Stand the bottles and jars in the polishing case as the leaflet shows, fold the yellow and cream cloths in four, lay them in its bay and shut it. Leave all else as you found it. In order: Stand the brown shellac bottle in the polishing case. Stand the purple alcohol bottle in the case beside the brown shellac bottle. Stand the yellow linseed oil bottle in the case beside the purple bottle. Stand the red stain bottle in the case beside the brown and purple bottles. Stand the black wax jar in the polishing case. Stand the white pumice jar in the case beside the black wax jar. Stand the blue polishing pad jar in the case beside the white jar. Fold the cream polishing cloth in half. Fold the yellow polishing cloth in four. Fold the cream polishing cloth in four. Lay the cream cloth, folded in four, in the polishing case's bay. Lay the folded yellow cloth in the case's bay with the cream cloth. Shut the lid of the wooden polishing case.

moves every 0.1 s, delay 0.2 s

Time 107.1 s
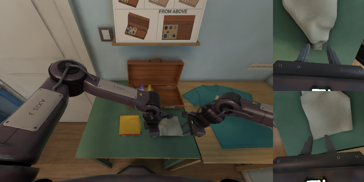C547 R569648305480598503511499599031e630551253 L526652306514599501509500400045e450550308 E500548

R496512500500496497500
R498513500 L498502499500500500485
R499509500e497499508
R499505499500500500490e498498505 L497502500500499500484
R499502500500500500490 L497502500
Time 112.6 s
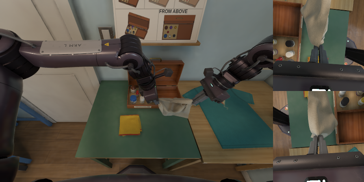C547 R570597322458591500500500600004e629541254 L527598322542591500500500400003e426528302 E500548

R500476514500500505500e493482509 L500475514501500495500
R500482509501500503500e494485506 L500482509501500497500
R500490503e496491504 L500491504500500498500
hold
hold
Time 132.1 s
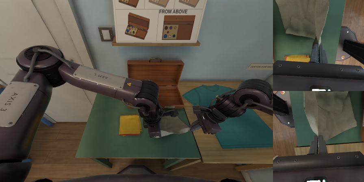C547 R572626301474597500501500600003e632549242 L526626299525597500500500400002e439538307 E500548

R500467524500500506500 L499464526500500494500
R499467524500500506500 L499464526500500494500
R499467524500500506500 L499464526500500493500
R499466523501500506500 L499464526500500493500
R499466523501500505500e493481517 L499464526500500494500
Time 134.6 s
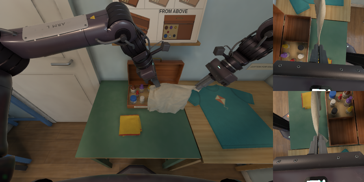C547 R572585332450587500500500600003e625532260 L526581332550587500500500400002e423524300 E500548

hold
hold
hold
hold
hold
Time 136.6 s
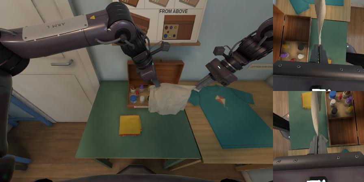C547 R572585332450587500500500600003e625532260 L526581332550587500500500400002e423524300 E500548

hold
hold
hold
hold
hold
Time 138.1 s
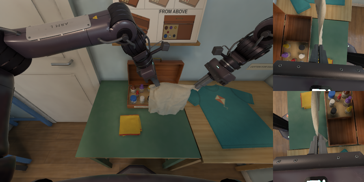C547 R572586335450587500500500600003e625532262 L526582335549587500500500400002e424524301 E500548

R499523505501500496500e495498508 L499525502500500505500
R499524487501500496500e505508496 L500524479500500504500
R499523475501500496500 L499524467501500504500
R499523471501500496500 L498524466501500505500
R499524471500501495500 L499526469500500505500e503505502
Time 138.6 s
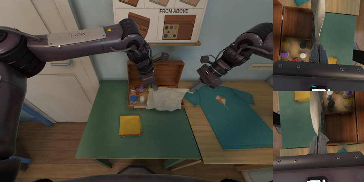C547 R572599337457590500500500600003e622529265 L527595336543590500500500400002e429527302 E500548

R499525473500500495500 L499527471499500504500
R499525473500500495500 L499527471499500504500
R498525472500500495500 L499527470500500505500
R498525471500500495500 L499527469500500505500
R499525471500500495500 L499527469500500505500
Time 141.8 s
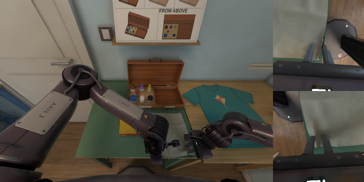C547 R571653282486599500501500600022e632552240 L526653277514599500500500400022e457553307 E500548

R499499487 L500499488
R499498488 L500498489
R500490492 L499488492
R500480498500500500509 L498478498500500500508
R498476511 L496476515
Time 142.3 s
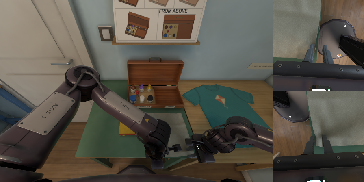C547 R571652278486599500501500600022e632553235 L526652272514599500500500400022e458554307 E500548

R497479524 L493481532
R497486537 L491488545e477485502
R496493545e496490544 L490493551e478486502
R496496546 L490496551
R496497541 L491497547
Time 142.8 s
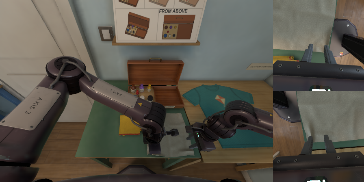C547 R571643290486599500501500600031e632551241 L524643288514599500500500400030e450547308 E500548

R498498532 L492499536
R498502519 L494502523
R499503508 L497502511
R499501502 L498501502
R499499499501500499500 L499500499
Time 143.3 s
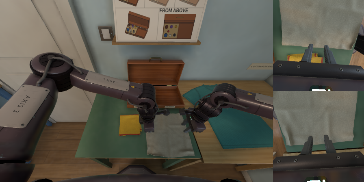C547 R569642307486599499501501600031e628548258 L520642307514599500500500400030e442544308 E500548

hold
hold
R503506497 L503506498
R506513496 L506512496
R507518495 L508518495500501500500
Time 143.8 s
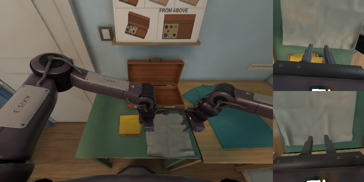C547 R569643308486599500500500600031e628548259 L520643308514599500500500400030e442544308 E500548

R506520495500501500500 L507521496e514511500
R503519496 L503519497
R501514498 L501514499
R499508499 L499509499
R498504499500500500491 L499504499501500500492
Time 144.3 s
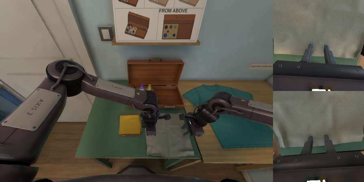C547 R573653306486599500501500600031e628550258 L523653306514599500499500400030e447550308 E500548

R498502499 L498503499
R498502499500500500490 L497503499500500500490
R498502499
R497502499 L497503499500500500490
R498502499500500501490 L496503500500500500490
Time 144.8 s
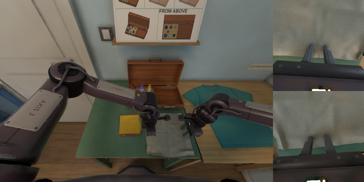C547 R572655306487599500501500600027e628551260 L523655307514599500499500400020e448552308 E500548

R498502499500500501490 L496503500500500500492
R498502498500500500494 L496503499500500501495
R497502498500500500494
hold
L497503499500500500500
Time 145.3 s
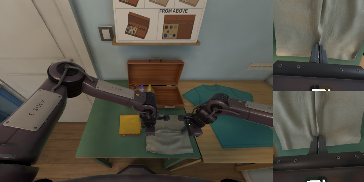C547 R572655306486599501501499600003e628551260 L523655307514599500498500400002e447551308 E500548

hold
hold
R500491498 L498491499
R501480498 L498480499
R500470497 L500470497
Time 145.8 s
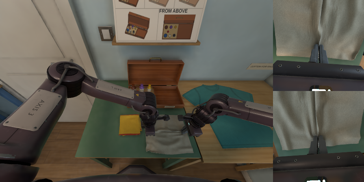C547 R571654306486599500501500600002e628551260 L522654307514599500498500400002e447551308 E500548

R500466493 L500466493
R500464491 L500465490e497480499
R499465489 L500465489e498479498
R499465488 L500465488e499479497
R499465488 L499465488
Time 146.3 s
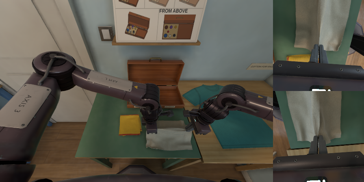C547 R572638303486599501501499600002e630549252 L523638304514599500498500400002e445543308 E500548

R498465488 L499465488
R498470489e501494493 L499470489
R498490498e499494501 L500489498
R499510509e497496512 L500510509
R500519521e495495521 L500520521
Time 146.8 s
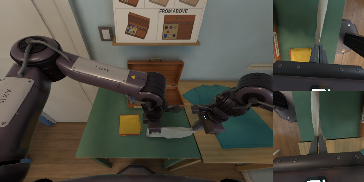C547 R572621298486599501501499600002e632548245 L523621299514599500498501400002e443533307 E500548

R499519529 L500520528
R499519530 L499520530
R499519528 L499519529
R500520527 L499520527
R500522527 L499522527
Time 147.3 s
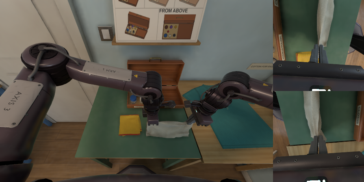C547 R572631311486599500501500600002e629544255 L523631312514599500498500400002e444537307 E500548

R500524526 L500524526
R499525524 L499525524
R499524521 L499525521
R499523518e487504522 L499524518e511512500
R500521514 L499521514
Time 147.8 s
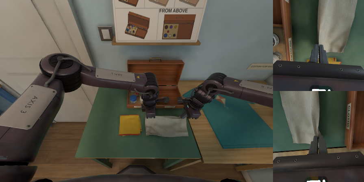C547 R572644325486599500501500600002e623545269 L523644326514599500498500400002e448545307 E500548

R500517510 L500517510
R499510504 L499510505
R499502501
hold
hold
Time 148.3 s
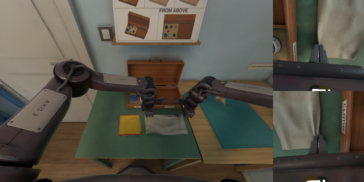C547 R572654332486599500501500600002e618548277 L523653332514599500498500400002e452550307 E500548

hold
hold
R499499499500500500520 L499499499500500500520
hold
hold
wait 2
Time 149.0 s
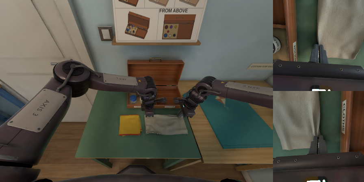C547 R572653332486599500501500600002e618548277 L523653332514599500498500400003e452550307 E500548

hold
hold
hold
R499499502 L500499502
R500499508 L500499508
R500499512 L499499512
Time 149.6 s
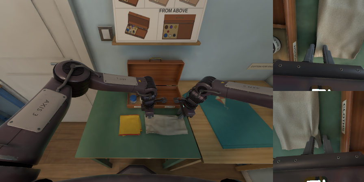C547 R572653332486599500501500600022e618548277 L523653333514599500498500400022e452550307 E500548

R499499513 L499499513
R498492509 L499494509
R499480503 L499486503
R498472499500503499540 L497477499501500500540
R495472495500509499540 L494472496500499500540
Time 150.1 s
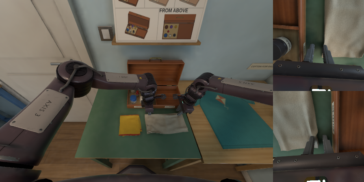C547 R572651337486599500501500600022e615548280 L524652338514599500498500400022e454550307 E500548

R492476494500514500540 L488470496500498500540
R490482493500517500540e504494494 L483470495500498500540e481481500
R489487493500518500540 L477473493500497500540e476480498
R489490492500518500532 L471477491500496500500
R490492492500518500500 L465482489500496500500
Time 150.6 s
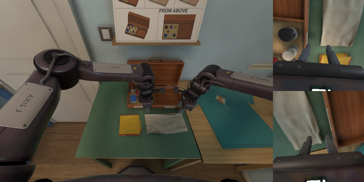C547 R569639335486599504524500597044e618544276 L518636337514599501501501400049e446542307 E500548

R490495493500519500500 L462488489499496500500
R489498493500519500500 L461493488499496500500
R489499492500518500500 L460494488500495500500
R490499492500518500500e498499503 L460494488500495500500e463495487
R490499492500518500500 L460493488500495500500e465494485
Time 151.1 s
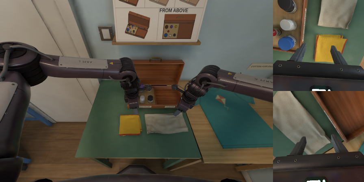C547 R563636332489599508556500583068e620544275 L499629331514599502509500400068e426535304 E500548

R490499492500518500500 L461493488500495500500e466496483
R490499492500519500500 L461494488499495500500e467498481
R490500492500519500500 L460494488499495500500
R490500493500518500500 L460493488500495500500
R490500493500518500500 L460493488500495500500
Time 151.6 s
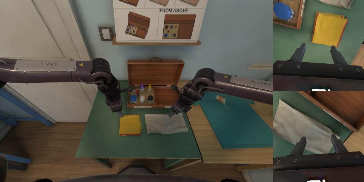C547 R558636328492599512582500558068e619545276 L477625325514599503519500402068e406533295 E500548

R490500492500519500500 L461493488500496500500
R491502492500519500500 L461494488500496501500
R490504492500518500500 L462494489500495501500e476501471
R491506492500518500500 L465495489500495500500
R492507492500518500500 L469497491500496500500
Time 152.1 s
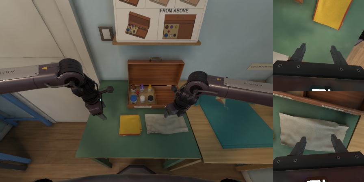C547 R553637325497599514597500526068e617546280 L456622319513599504528500404068e388535279 E500548

R493508493500515500500 L474500492499497501500
R495508496500510500500e492502509 L482502494500498501500
R497507497500506501500 L490503496500499500500
L496501498
R501500498500500500500
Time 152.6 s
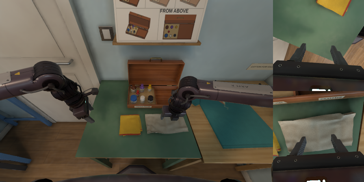C547 R550641322501599514600499499068e613548284 L442622316513599505534500406068e379538265 E500548

hold
hold
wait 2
R501499500 L501499499
hold
hold
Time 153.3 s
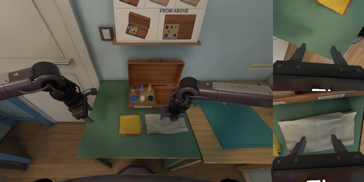C547 R549642321500599514600500499068e613548284 L441622315513599505534500406068e378538264 E500548

R501500499
hold
R501501499
R501506497
R501513496500499500500
R501520496500498500500
R502524495500498500500
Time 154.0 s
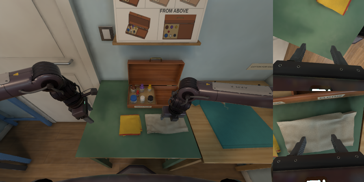C547 R550643321500599514600500499068e613549284 L441622315513599505534500406068e378538264 E500548

R501521496
R500515498
R500509499
R500505499501499500492
R501504499
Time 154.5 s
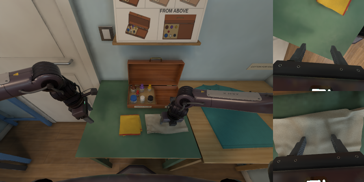C547 R550654320500599514600500501068e612554285 L441622315513599505534500406068e378538264 E500548

R501504500500500500490
R501504500499501500490
R501504501499500500490
R502503501500500500490
R502503500500500500490
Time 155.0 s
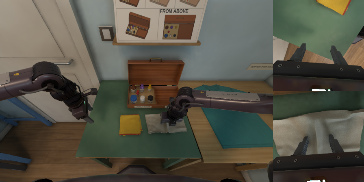C547 R550655321500599514600500501055e612555285 L441622316513599505534500406068e379538265 E500548

L501499499
R501503500500500500490
R501503501e497498503
R501503500500501500490
R501503501500501500490
